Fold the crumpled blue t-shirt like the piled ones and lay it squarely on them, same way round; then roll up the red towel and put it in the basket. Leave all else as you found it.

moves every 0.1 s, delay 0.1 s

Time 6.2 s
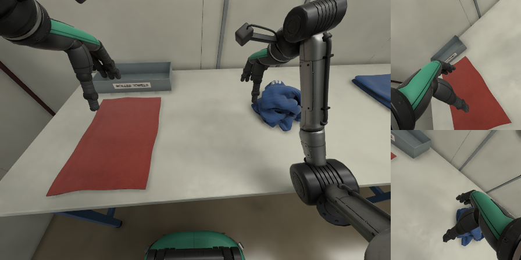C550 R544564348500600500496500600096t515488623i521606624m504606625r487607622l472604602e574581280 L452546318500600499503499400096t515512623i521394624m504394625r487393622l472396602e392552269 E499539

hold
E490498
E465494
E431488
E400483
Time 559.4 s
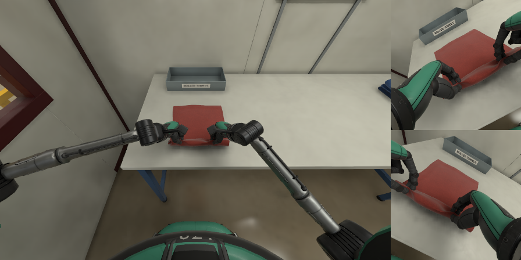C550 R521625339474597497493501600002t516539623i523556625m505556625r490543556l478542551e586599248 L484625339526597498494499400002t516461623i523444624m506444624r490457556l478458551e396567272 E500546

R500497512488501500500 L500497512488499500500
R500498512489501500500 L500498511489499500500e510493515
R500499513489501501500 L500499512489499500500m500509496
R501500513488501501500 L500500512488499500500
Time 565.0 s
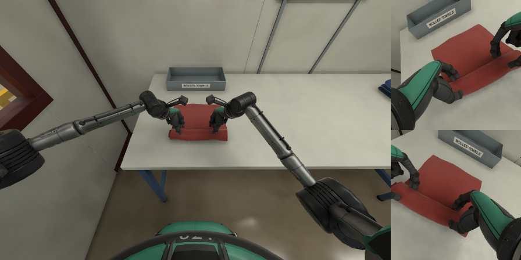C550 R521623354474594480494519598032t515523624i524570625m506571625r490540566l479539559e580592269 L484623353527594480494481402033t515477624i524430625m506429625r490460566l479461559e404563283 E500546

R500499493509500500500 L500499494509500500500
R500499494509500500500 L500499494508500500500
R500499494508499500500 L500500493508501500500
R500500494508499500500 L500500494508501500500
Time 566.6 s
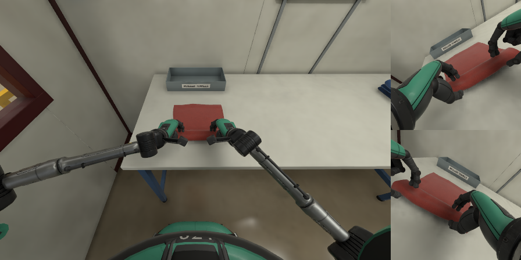C550 R521624346475593527492470595032t515523624i524570625m506571625r490540566l479539559e590598244 L485624344526593527491530405033t515477624i524430625m506429625r490460566l479461559e395571268 E500546

R500500498503500500500 L500501499503500500500
R500500499
hold
L500499500
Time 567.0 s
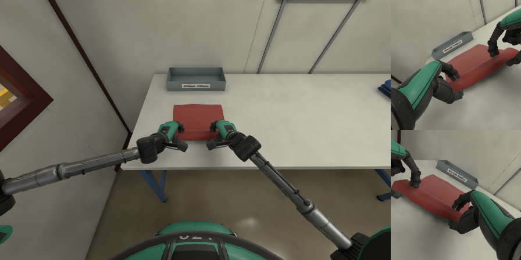C550 R521624345475592532492466594032t515523624i524570625m506571625r490540566l479539559e590599241 L485624343526591531492534406033t515477624i524430625m506429625r490460566l479461559e395572266 E500546

hold
R500500500t500501500m500499500 L500500500t500498500i500501500m500501500
R500501501t500505499i500498500m500497499r500500499l500500499 L500502501499500500500t500494499i500503500m500503499r500500498l500500499
R500503502499500500500t500501500i500500501m500499500r500499500l501500500 L500503502t500499500i500501500m500501500r500501500l500501500
R500505503t500505500i500498500m500498500r500500499l501500499 L500504503499500500500t500501500i500499500r500500501l500500501
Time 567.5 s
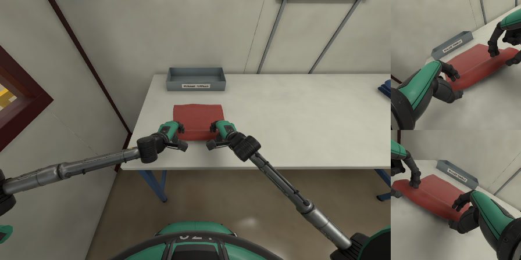C550 R521624345475592531492466594029t515525624i524570625m506569625r490540565l478539559e590599242 L485625344526592530492534406028t515474624i524431625m506431625r490460565l479461559e395572267 E500546

R500505504499500500500t500498501i500501500m500502501r500500501l500500501 L500505504r500500501l500500501
R500506504498500500500 L500505504499500501500m500499500
R500507504i500501500 L501506504
R500507503 L501507503499500500500
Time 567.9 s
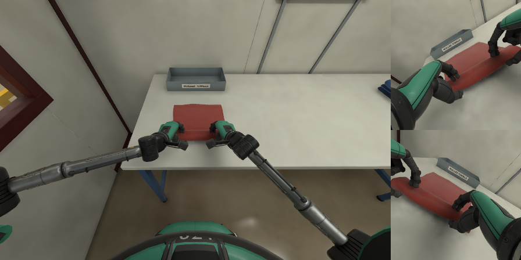C550 R521627347475592529492468594031t515525624i524570625m506570626r490540566l478539560e589599243 L485627345525592529491532406031t515476624i524430625m506430625r490460566l478461560e396572267 E500546

R500507501 L500508501
R500506501 L499506501
R500505500 L499505501
R500504500 L500504501
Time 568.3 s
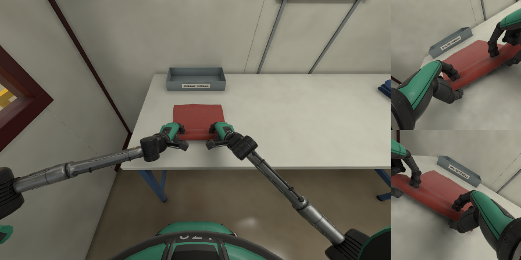C550 R521630347475592529492468594031t515524624i524570625m506570626r490540566l478539560e588599243 L484630346525592529491532406031t515476624i524430625m506430625r490460566l478461560e398574268 E500546

hold
Rm500500499
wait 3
R500500502t500505500i500495500m500496500 L500500501500499500500t500496500i500504500m500504500
R500500504 L500500502
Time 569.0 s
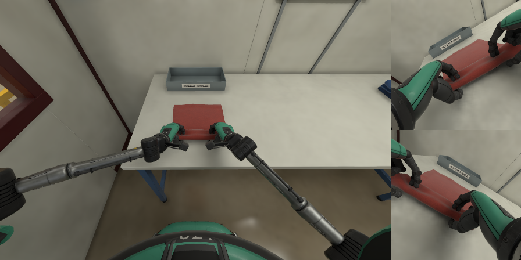C550 R521631347475592529492468594032t515524624i524570625m506571625r490540566l478539560e588599243 L485631346525592529491532406031t515476624i524430625m506430625r490460566l478461560e398574268 E500546

R500499504t500505500i500495500m500496501 L500500503i500505500m500504500
R500499503t500504500i500496500m500496501 L500500503t500497500i500505500m500505500
R501499503m500496500 L500499503t500497500
R500499503t501508498i500496499m500497499r500500499l501500499 L500499503t500497500
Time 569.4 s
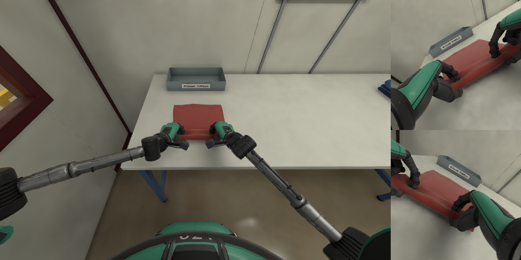C550 R521631349475592529492468594020t515529625i524564625m506566625r490540566l478539560e588599244 L485631347525592529492532406022t515472624i524435625m506435625r490460566l478461560e398574268 E500546

Rt501516495i499492498m500493497r500500497l501500497 Lt500493499i499504499m500503499r500500499l501500499
Rt501517494i499491497m499492497 Lt501485496i499508498m500507497r500500497l501500497
Rt500511496i499494498m499495498r500500497l501500497 Lt502481494i499510497m499510496
Rt500507498m500497499r500500497l501500497 Lt501488496i499507498m499507498r500500497l501500497
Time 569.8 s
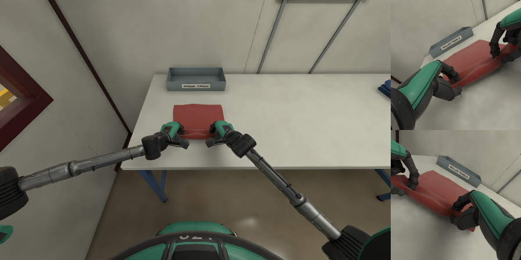C550 R521630350475592529492468594009t516537623i523560625m506561624r490540564l479539557e587599245 L485630348525592529492532406010t515465623i523440625m506439624r490460565l479461559e399574268 E500546

Rt500505499i500497500m500498500r500500497 Lt501494498i499504499m500504499r500500497l501500497
Rt500504499i500498500m500499500r500500497l500500498 Lt501497499i499502500m500503500r500500497
Rt500503500r500500497l500500498 Lt500499500i500502500m500502500r500500497l500500498
Rt500504499r500501498l500501499 Lt500498500l500499498
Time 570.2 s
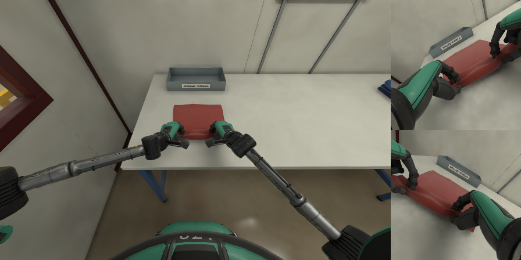C550 R521630350475592529492468594010t516536623i524560625m506561624r490540560l479539554e587599245 L485630348525592529492532406006t515463623i523442625m506441624r490460561l480461555e399574269 E500546

R501500501t500511496i499493498m500495498 L500500501t501490497i499506498m500506498r500499498
R501500502t501519493i498489497m500491497r499502499l500501499 L500500502t502481493i498510496m500510496l500499499
R500500502t501519492 Lr500499498l500499499
R500501502t501519493i498490497m499492497r500501498l500501499 L500500502t502482493l500499499
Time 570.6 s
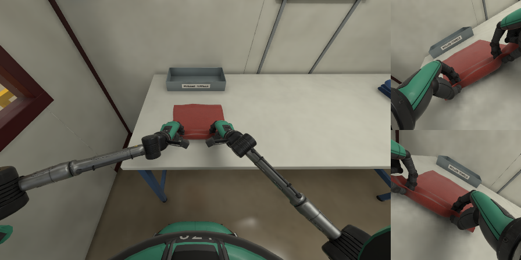C550 R521630350475592529492468594007t516537623i523558625m507559624r490541558l479541553e587599245 L485630348525592529492532405004t515462623i523444624m507442624r490459559l479460553e399574269 E500546

R500501501t501520492m499492496r500501498l500501499 Li499510497r499499498l500499499
Rl500501499 Lm499509497l500499499
Ri499490496m500491496r500501499 Lt502482492m499510496r500499499
Rt502520492 Lt502481492i498510496r500498499
L500501500t502480492
hold
R500500501
R500498501498499501500 L500498501498500500500m499510496
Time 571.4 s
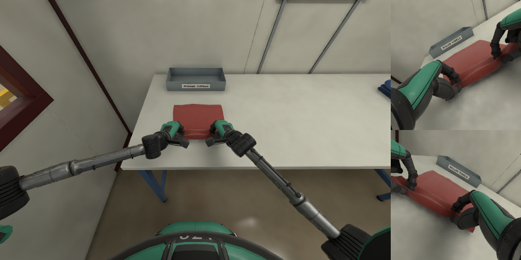C550 R521630350475592529492468594006t516537623i523557625m507559624r490543556l478542551e587599246 L485630349525592529492532406003t516462623i523445625m507443624r490457556l478458551e399574269 E500546

R500496501496499501500 L500496501496500500500
R500493501493500500500 L500493502494501500500
R500491501491500500500 L500491503491501500500i498510496
R500489504490500501500 L500490505490500499500e500485513
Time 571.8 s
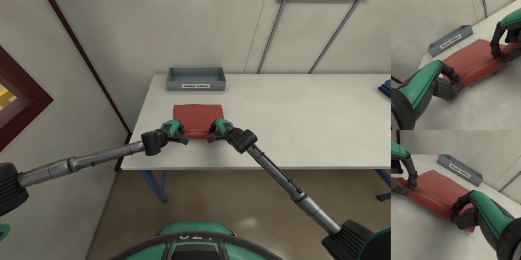C550 R521629350475594523491474596006t516537623i523557625m507559624r490543556l478542551e588598248 L485629349525594524492527404003t516462623i523445625m507444625r490457556l478458551e399572270 E500546

R500490506489500501500 L500490506489500499500
R500491508488500500500 L500491509488499500500
R500493510488501500500m499492497 L500493511488499500500t502479492
R500494511488501500500 L500494511488499500500
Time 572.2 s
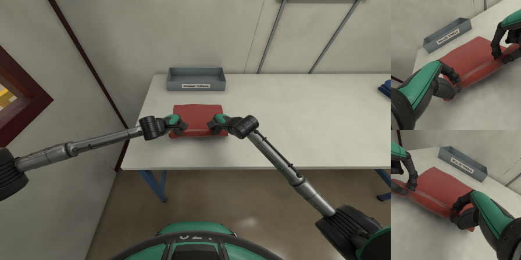C550 R521625352474596508492489599006t516537624i523557624m507558624r490543556l478542551e587596257 L485625351526596509492511401003t516463624i523445625m507444624r490457556l478458551e400567276 E500546

R500495512488501501500t502521492 L500495511488499500500m498510496
R500497512488501501500m499492497 L500497512488499500500i498510496
R500498512489501500500 L500498512489499500500
R500499512489501500500 L500498512489499500500t503478491
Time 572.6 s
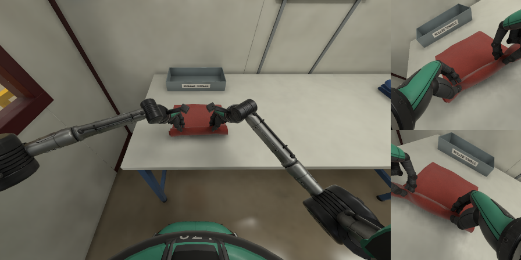C550 R521623356473596491493507599006t515536624i523557624m506558624r490543556l478542551e582593267 L485624355526596492494493400003t515463624i523446624m506445625r490457556l478458551e404563282 E500546

R500499512488501500500t502522491i498491497 L500499512488499500500
R500500512488501500500 L500501512488499500500
R501502511489501500500 L500502512489499500500
R500504510489501500500i499491497m499492497 L499503511489499500500
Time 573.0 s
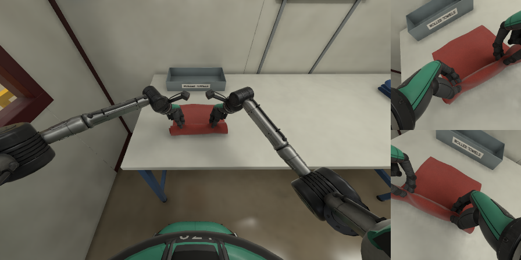C550 R521623361473593475494525597005t515536624i523556624m506557624r490543556l478542551e577588276 L485623360526593475495476403002t515463624i523446624m505445624r490457556l478458551e410562288 E500546

R500504511489501500500 L499504510489498499500
R500504511488501500500 L500505511489498500500
R500505511488501501500i498491497 L500506511489499500500i498509497
R500508511490501500500 L500508511490500500500
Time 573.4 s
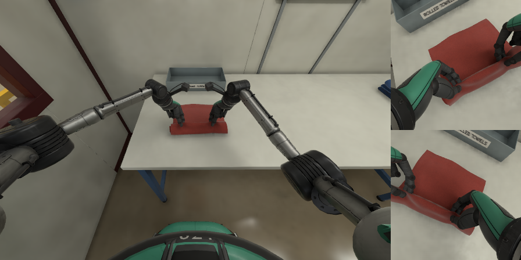C550 R521625365473587459496541591005t515536624i523556624m505557624r490543556l478542551e570582285 L485625364528587460497460409002t515463624i523447624m505446624r490457556l478458551e420561293 E500546

R500509509492500500500t503523491 L500510509491500501500t503477491
R500508507494500500500m500492497 L500508507493500501500m500509496
R500506505496500499500 L500505505496500500500i499509497
R500503502498500499500i499490497 L500503502498500500500
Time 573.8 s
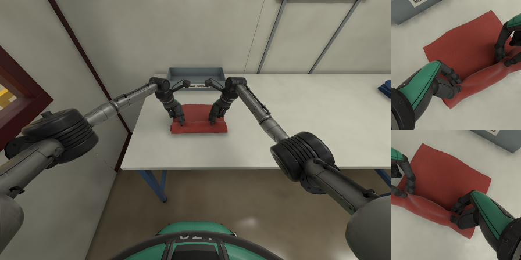C550 R521628369472581448496553585005t515536624i523556625m505556624r490543556l478542551e562574292 L485628368528581448497447415002t514463624i522447625m505446624r490457556l478458551e432561297 E500546

Li498510496m500510495
Rm500492496 L500500500t503476490
Rt503524490
Ri498491496
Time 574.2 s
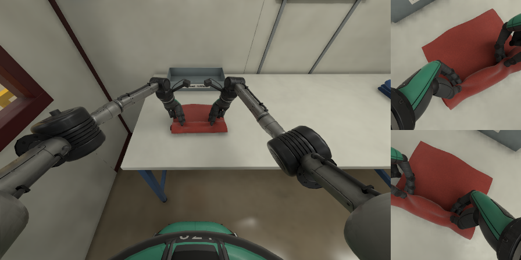C550 R521629369473580447496555584005t515535624i524555625m506556624r490543556l478542551e561572294 L485629368528580447497446416002t515464624i523448625m506446624r490457556l478458551e435561298 E500546

Rt502524491 Lt503476491m499509496
R500499500t501516494i499497498m500497498r500499502l501499501 Lt502485494i500503498m499503497r500501502l501501501
R500498501t500500498i500507500m500507500r500499504l501498505 L500499501t501501498i501491500m500492500r500502506l500501503
Rt500489500i500514501m500513502r500498508l500499505 L500498501t500512500i501483501m500485501r500502505l500502504
R500498501t500486501i500514501m500513502l500499504 L500497501t500515500i500483500m500485501r500501507
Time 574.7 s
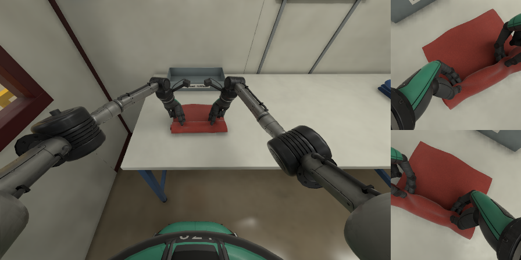C550 R521629370473580447496555584010t515535624i524560625m506560624r490542559l479540554e561572294 L485629369528580447497446416007t515464623i524442625m506441624r490459560l478459553e435560298 E500546

R500496501501500500500t500487501i500510500m500509501r500499505 L500496501501500500500t500513501i500489500r500501505l501502504
R500494501503500500500t500495500i500503500m500503500l500500502 L500495501503500500500t500505500i500497500m500497500r500501503
R500493501505500500500l500500502 L500493501505500500500r500500502
R500491500506500500500t500501500 L500491500506500500500t500499500r500500501l500500502
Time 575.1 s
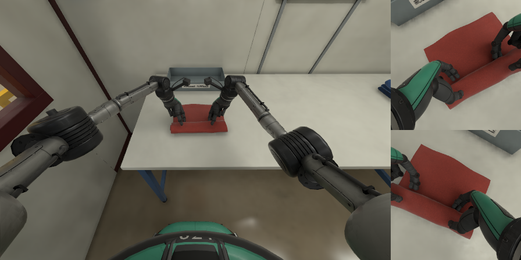C550 R521627370473582449496552585034t515522624i524571625m506571625r490540566l478540558e561572293 L485627369528582449497448415034t515478624i524429625m506429625r490460565l479461558e433560297 E500546

R500490501507499500500 L500489501507501500500e483496498
R500489501508499500500 L500489501508501500500
R500491500508500500500 L500490500508501500500
R500493498508500500500l501499501e514509491 L500493497508500500500
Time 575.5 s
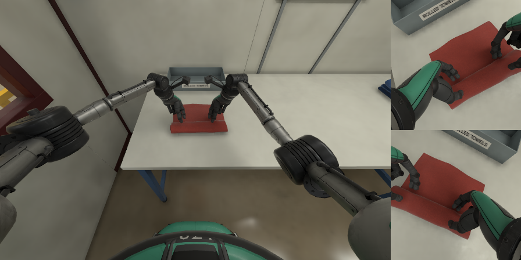C550 R521623371473587458495542591033t515523625i524571626m506571625r490540566l478540559e565576290 L485623370527587458496458409033t515477624i524429625m506429625r490460566l479461559e426559296 E500546

R500496496508499500500e514509490 L500496496508500500500
R501498494508499500500 L500498495507501499500
R501498494508500501500 L500498495508501499500
R500498495508500501500 L500498494508500500500
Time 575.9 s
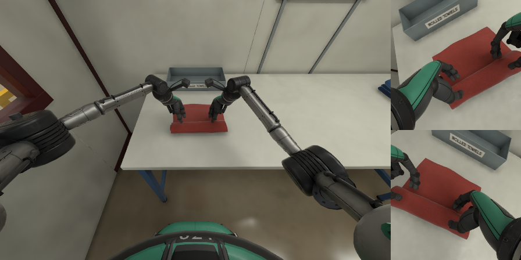C550 R521622370473591469495531595033t515523625i524571626m506571625r490540566l479539560e571581286 L485622369527591469495469405033t515477624i524429625m506429625r490460566l479461559e419559293 E500546

R500499495507499500500 L500499494508500500500
R500499495508499500500 L500499494508501500500
R500499494508500500500 L500499494508501500500
R500498494508500500500 L500499494508501500500
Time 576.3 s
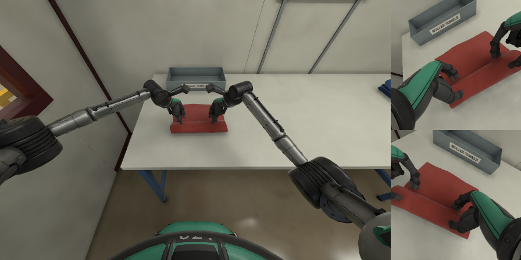C550 R521621368473594480494519598033t515523625i524571626m506571625r490540566l479539560e575585280 L485621367526594480495481402033t515477624i524429625m506429625r490460566l479461559e413560290 E500546

R500499495508499500500 L500499494508500499500
R500499495508499500500 L500499494508500499500
R500499494508500500500 L499499495508501500500
R500500494508500500500 L500499494507501500500e491500494
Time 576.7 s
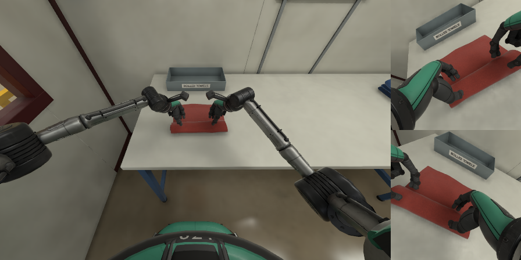C550 R521621366473596491493507600033t515523625i524571626m506571625r490540566l479539560e579588275 L485621365527596492494493400033t515477624i524429625m506429625r490460566l479461559e408561286 E500546

R500501495508499500500 L500500494507500500500e492500494
R500501495508499500500 L501501494508500500500
R500501495508500500500 L500501494508500501500
R500501494508500500500 L500501494508500501500
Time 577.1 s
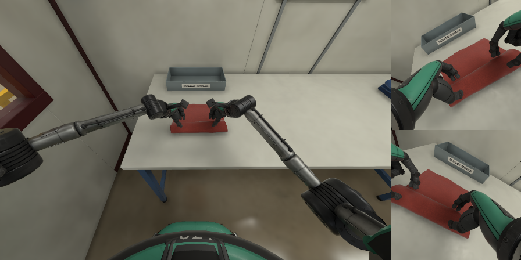C550 R521621364473596503493495600033t515523625i524571626m506571625r490540566l479539560e582591269 L485621363526596503493504400032t515477624i524429625m506429625r490460566l479461559e405562284 E500546

R500501494508500499500 L500501495508500500500
R500501494508500499500 L500501495508501500500
R499501495508500500500 L500501494508501501500
R500501495508500500500 L500502494508500500500
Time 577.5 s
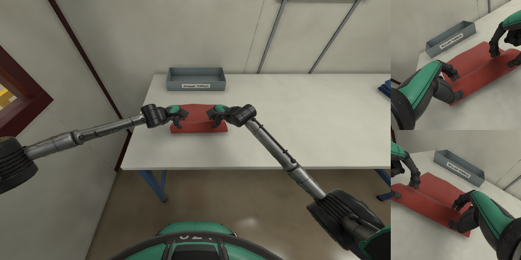C550 R521621362474595514493483598033t515523625i524571626m506571625r490540566l479539560e585594263 L485621361526596514493516402032t515477624i524429625m506429625r490460566l479461559e402565280 E500546

R500502495508500499500 L500502494508500500500
R500502494508500499500 L500502494508500500500
R500501495507499500500 L500501495508500501500
R500500496506499500500 L500501496507500501500
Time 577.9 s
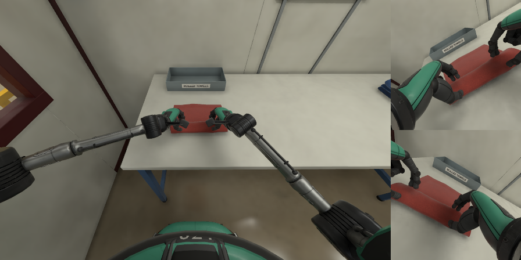C550 R521622360475593526492472596033t515523625i524571626m506571625r490540566l479539560e586596257 L485622359525593525493528404032t515477624i524429625m506429625r490460566l479461559e401568276 E500546

R500501497505500500500 L500501497505500500500
R500501498503500500500 L500501497503500500500
R500500498502500500500
hold
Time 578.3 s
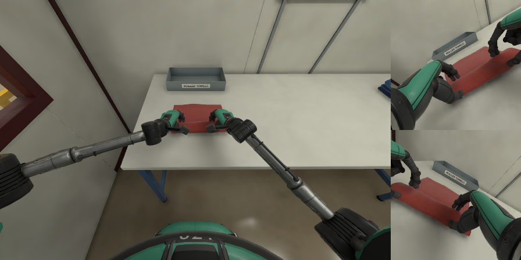C550 R521622359474592531492466594033t515523625i524571626m506571625r490540566l479539560e587597254 L485622358525592532492534406032t515477624i524429625m506429625r490460566l479461559e400570274 E500546

R500500500
hold
hold
R500500499 L500500499 B501500500
R500500497 L500500497 B502500500
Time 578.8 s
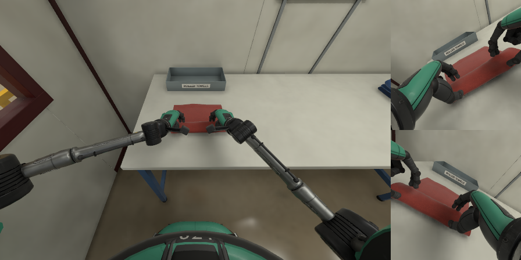C550 R521622359474591532492465593033t515523625i524571626m506571625r490540566l479539560e587597253 L485622358525592532492534406032t515477624i524429625m506429625r490460566l479461559e400571274 E500546

R500500495 L500500495 B504500500
R500500494 L500500494e497497499 B506500500
R499500493 L500499493 B508500500
R499500491 L500500491 B509500500
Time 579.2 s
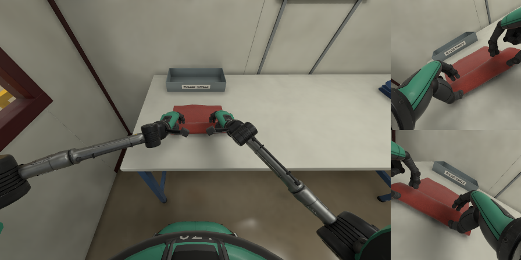C550 R521622357474591532492465593033t515523625i524571626m506571625r490540566l479539560e587597252 L484622356525592532492534406032t515477624i524429625m506429625r490460566l479461559e399570273 E500546

R500500489 L500500489 B511500500
R500500488 L500500488 B512500500
R500500487 L500500487 B513500500
R499500486 L500500486 B514500500
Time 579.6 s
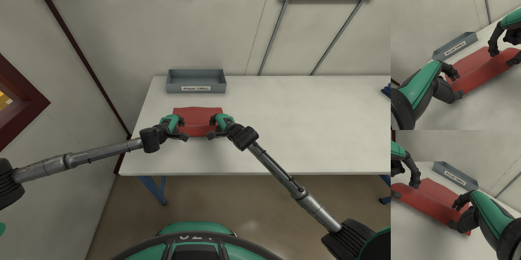C550 R521622352474591532492465593033t515523625i524571626m506571625r490540566l479539560e588598248 L485623351525592532492534406032t515477624i524429625m506429625r490460566l479461559e398570270 E500546

R499500485 L499500485 B516500499
R500500485 L499500485 B516500499
R500500484e507499490 L500500484 B516500500
R500500483 L500500483 B516500500
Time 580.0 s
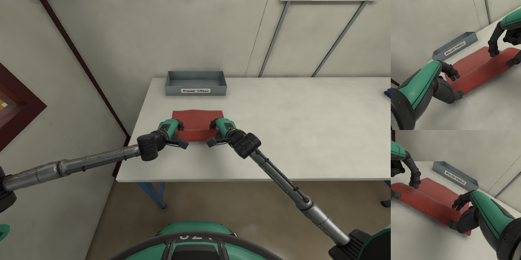C550 R521622346474591532492465593033t515523625i524571626m506571625r490540566l479539560e590598242 L484622344525592532492534406032t515477624i524429625m506429625r490460566l479461559e396571267 E500546

R499500483 L500500483 B517499500
R499500484 L500500484e495497495 B517499500
R500500485 L500500484 B516500500
R500500485 L500500485 B515500500
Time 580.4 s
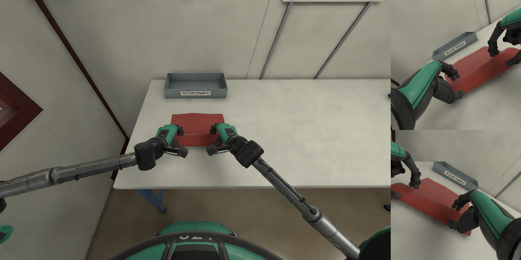C550 R521622338474591532492465593033t515523625i524571626m506571625r490540566l479539560e592598237 L484622337524592532492535406032t515477624i524429625m506429625r490460566l479461559e393571264 E500546

R499500484 L499500484 B515500500
R499500485 L499499485 B514500500
R500500488 L500500487 B513500500
R500500489 L500500489 B512500500
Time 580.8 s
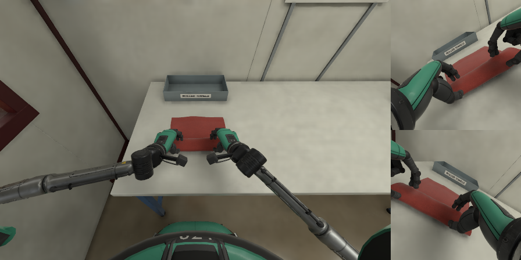C550 R521622332474591532492465593033t515523625i524571626m506571625r490540566l479539560e593598232 L484622330525592532493534406032t515477624i524429625m506429625r490460566l479461559e392570261 E500546

R500500490 L500500490 B510500499
R499500491500499499500 L500500491 B508500499
R500499492 L500500492 B507500500
R500499494 L500500494 B506500500
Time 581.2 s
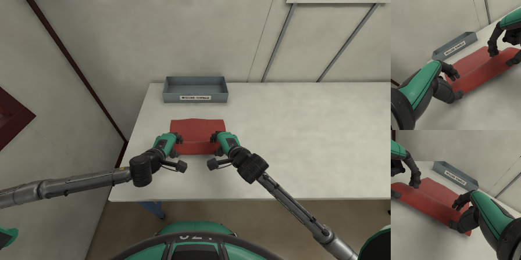C550 R521622328475591532491465593033t515523625i524571626m506571625r490540566l479539560e594597229 L484622326525592532492534406032t515477624i524429625m506429625r490460566l479461559e391571260 E500546

R500500496 L500500497 B504500500
hold
L500499499
hold
